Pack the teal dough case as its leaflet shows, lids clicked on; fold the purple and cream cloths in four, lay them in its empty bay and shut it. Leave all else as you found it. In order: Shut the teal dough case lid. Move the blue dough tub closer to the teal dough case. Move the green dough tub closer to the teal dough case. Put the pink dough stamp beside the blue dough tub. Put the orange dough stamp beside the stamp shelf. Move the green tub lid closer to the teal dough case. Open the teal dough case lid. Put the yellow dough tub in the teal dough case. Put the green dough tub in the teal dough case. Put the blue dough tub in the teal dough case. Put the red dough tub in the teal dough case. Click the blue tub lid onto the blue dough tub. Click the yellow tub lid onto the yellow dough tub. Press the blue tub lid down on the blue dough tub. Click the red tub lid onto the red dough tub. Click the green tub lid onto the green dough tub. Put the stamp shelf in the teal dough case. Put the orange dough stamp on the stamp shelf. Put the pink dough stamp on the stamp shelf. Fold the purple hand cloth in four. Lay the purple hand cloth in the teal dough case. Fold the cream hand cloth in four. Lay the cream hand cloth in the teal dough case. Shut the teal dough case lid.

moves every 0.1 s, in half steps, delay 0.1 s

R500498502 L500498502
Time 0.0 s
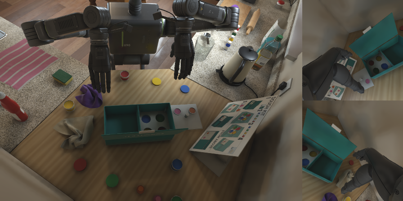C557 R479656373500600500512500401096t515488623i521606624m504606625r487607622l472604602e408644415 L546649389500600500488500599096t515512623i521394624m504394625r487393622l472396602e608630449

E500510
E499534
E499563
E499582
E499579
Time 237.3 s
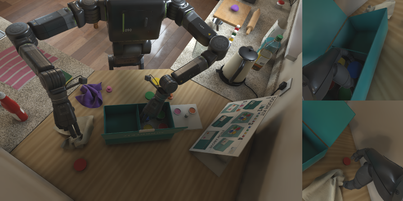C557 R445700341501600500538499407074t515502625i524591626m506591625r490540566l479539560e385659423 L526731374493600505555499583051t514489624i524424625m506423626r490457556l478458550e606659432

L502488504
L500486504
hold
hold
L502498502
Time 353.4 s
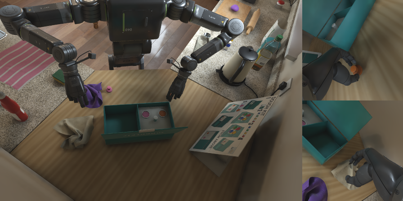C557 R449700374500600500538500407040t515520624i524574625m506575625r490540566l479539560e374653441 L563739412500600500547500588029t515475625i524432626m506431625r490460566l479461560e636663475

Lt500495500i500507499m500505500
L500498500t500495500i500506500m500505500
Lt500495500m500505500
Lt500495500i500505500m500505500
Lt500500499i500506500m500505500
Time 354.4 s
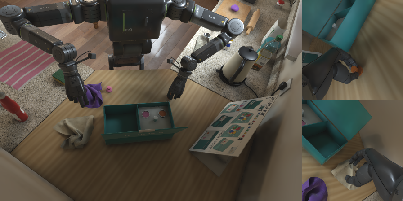C557 R449700374500600500538500407040t515520624i524574625m506575625r490540566l479539560e374653441 L563739412500600500547500588012t515472625i523443625m506446625r490460566l479461560e636662475

Lt501490498i500504499m500501499r500500499l500500499
Lt501487497i499505499m500502499r500500497l501500497
Lt501489497m500503498
Li499506498m500503499r500500497l501499497
Li499507498r500500497l501499497
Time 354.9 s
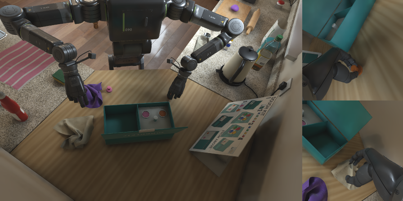C557 R449700374500600500538500407040t515520624i524574625m506575625r490540566l479539560e374653441 L563739412500600500547500588008t515468625i524443626m506447624r490460563l479461557e636662475

Li499506498r500500497
hold
Li499507498r500500497l500500498
hold
L502494500
L502488502i498506498r500499498l500499498
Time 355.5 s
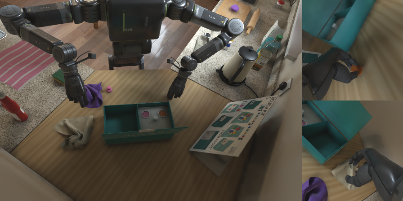C557 R449700374500600500538500407040t515520624i524574625m506575625r490540566l479539560e374653441 L563739412500600500547500588008t515468625i524443626m506448624r491460559l479460553e636662475

L500478500t501492498m500501499
L498470500t501493499m500501500r499498499l500499499
L497452494l500500501
L493434489r499499501
L492420483e497460490
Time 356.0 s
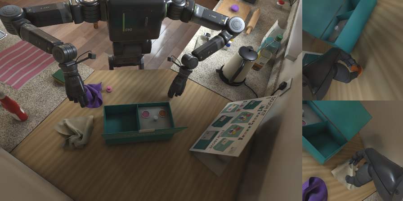C557 R449700374500600500538500407040t515520624i524574625m506575625r490540566l479539560e374653441 L563734412500600500547500588009t515469625i524443626m506447625r490459557l479459552e636660476

Re502496500 L490414481e496454485
L487412476
L485416472502500500500
L479434457502496500500
L473452440500490500500
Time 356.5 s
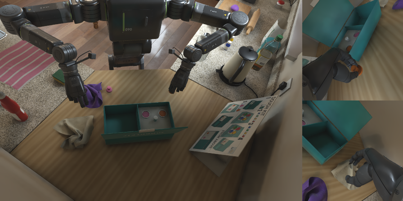C557 R449700374500600500538500407040t515520624i524574625m506575625r490540566l479539560e374652441 L560715407500600500547500588009t515469625i524443626m506447625r490458558l478459553e635651473

L469474426500486500500
L468486418500486500500
L466494417500486500500e453490420
L464498417500486500500e449492421
L467502421498486500500i499507497e450498429
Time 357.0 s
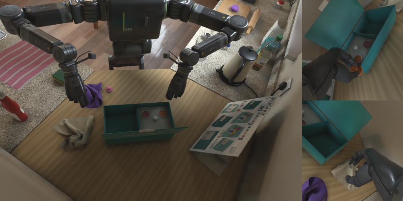C557 R449700374500600500538500407040t515520624i524574625m506575625r490540566l479539560e374652441 L553708390500600501538499592009t515469625i524443626m506447625r490458558l478459553e627647456

L470508430498488500500t502491497e455506440
L481518453498492500500t502490497i499508497r500499499l500499499e469512460
L491528477e483514478
L500534496t502493498i498506498m500500499
L502534502l501500500
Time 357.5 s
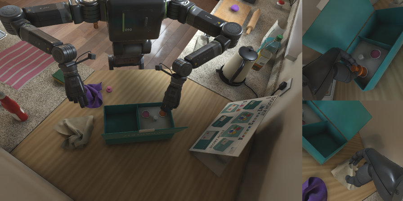C557 R449700374500600500538500407040t515520624i524574625m506575625r490540566l479539560e374652441 L547712376501600501531499595008t515468625i525444626m506447625r490458557l478458552e618648444

L503530504r500500501l501501501
L502522504m500500501
L502512502
hold
L502498502
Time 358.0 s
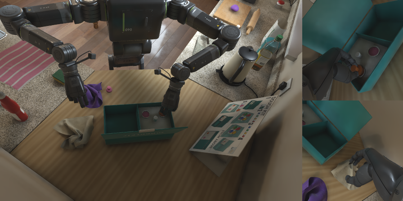C557 R449700374500600500538500407040t515520624i524574625m506575625r490540566l479539560e374652441 L547718376501600501531499595009t515469625i524443626m506447625r490458558l479459553e618652443

hold
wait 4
L503496504
hold
hold
hold
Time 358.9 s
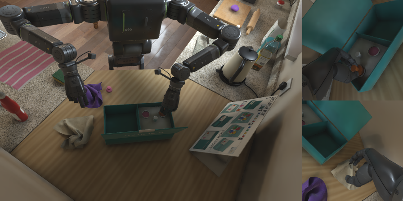C557 R449700374500600500538500407040t515520624i524574625m506575625r490540566l479539560e374652441 L547718376501600501531499595009t516469625i524443626m506447625r490458558l479459553e618652444

L500502500
L500506500
L500510500
L500508500
L500506500t500493499i499506498
hold
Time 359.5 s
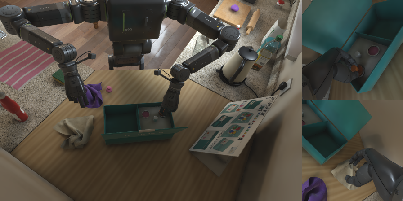C557 R449700374500600500538500407040t515520624i524574625m506575625r490540566l479539560e374652441 L547720376501600501531499595009t516469625i524443626m506447625r490458558l479459553e618653443

hold
hold
L502500502
L502504502
L502508502
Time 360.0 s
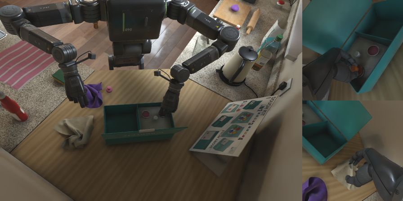C557 R449700374500600500538500407040t515520624i524574625m506575625r490540566l479539560e374652441 L547720375501600501531499595009t515469625i524443626m506447625r490458558l479459553e618653443

L502510502
L502508502
L502506502
Lt503493498m500501499
L502504504t503492498i498506498
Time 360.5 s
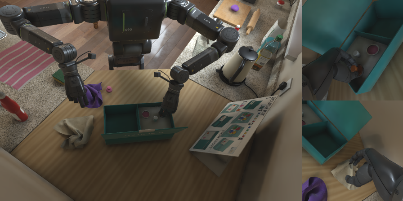C557 R449700374500600500538500407040t515520624i524574625m506575625r490540566l479539560e374652441 L547722375500600500531500595009t514469625i524443626m506447625r490458558l479459553e618654443

Lt503491498i498507498m500502499r500500499
Lt503490497l500499499
Lr500499498
Lt501495499i499503499m500501500r500500499
L502500502t499500500i500499500m500499500r500500501l500501501
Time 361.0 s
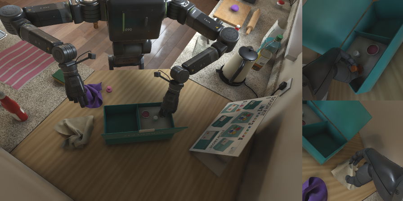C557 R449700374500600500538500407040t515520624i524574625m506575625r490540566l479539560e374652441 L547722375500600500531500595009t515469625i524444626m506447625r490457557l478458552e618654443

Lt500501500
L502498502t500502500i500498500m500498500
Lt500502500i500498500m500497500
Lt500503500i500497500m500497500
Lt500507500i500491500m500488500r500501503l501500502
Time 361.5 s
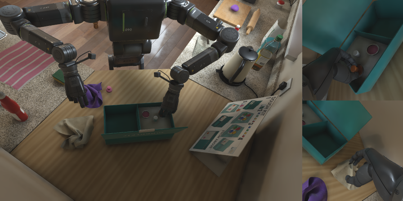C557 R449700374500600500538500407040t515520624i524574625m506575625r490540566l479539560e374652441 L547722375500600501531499595013t515471625i524441626m506445625r490457558l478459553e618654443

Lt500509499i500487499m500485500r500502504l500500502
Lt500506499i500490499r500500504
Lt500502500i500495500r500500503l500500502
Lm500498500r500500502
Lt501499500m500499500r500500502
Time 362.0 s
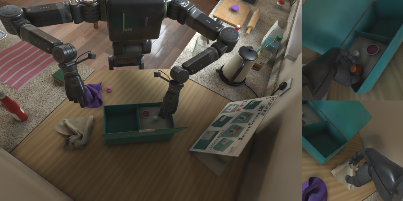C557 R449700374500600500538500407040t515520624i524574625m506575625r490540566l479539560e374652441 L547722375501600501531499595036t514480624i524428625m506429625r490459563l478459556e618654443

Lr500500502l500500502
Lt500495500i500504500m500503500r500501502l501501503
Lt500495500i500506500m500505500
L502500502t500495500i500506500m500505500l501501502
Lt500495500i500506500m500505500
Lt500496500i500506500m500505500
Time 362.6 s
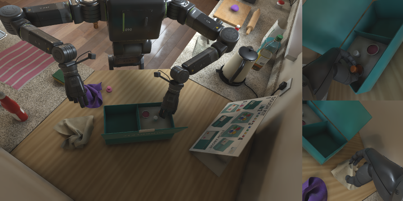C557 R449700374500600500538500407040t515520624i524574625m506575625r490540566l479539560e374652441 L547722375501600501531499595025t515474624i524434626m506433625r490460566l479461559e618654443

Lt500496500i500506500m500505500
Lt500496500i500506500m500505500
Lt500496500i500506500m500505500
Lt500498500i500507500m500505500
Lt500500499i500503499m500505500
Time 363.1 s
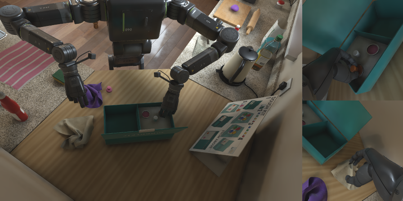C557 R449700374500600500538500407040t515520624i524574625m506575625r490540566l479539560e374652441 L547722375501600500531499595013t515469625i524442626m506441625r490460566l479461560e618654443

Lt500496499i499504498m500501499
Lt501491498i499504498m500501499r500500499l500500499
Lt501489498i499505499r500500497l500500497
L502496504m500502499
L500494504496500498500t501492498i499506498r500500497l501500497
